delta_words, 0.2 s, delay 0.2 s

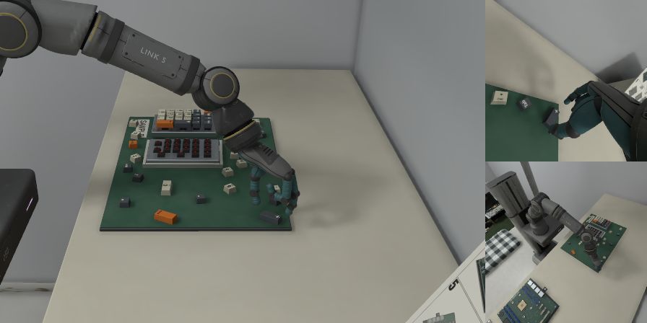R 68 565 883, 0 100 0, 88 0 -47, 30, tips 13 10 105, 13 69 105, 5 37 63. Base. Camera 607, 1 48 88, 100 -3 0

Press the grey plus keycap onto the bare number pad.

R left 2 down 16 away 1 tipaway 0 open 1t500499500i500500500m499500499 B500500500
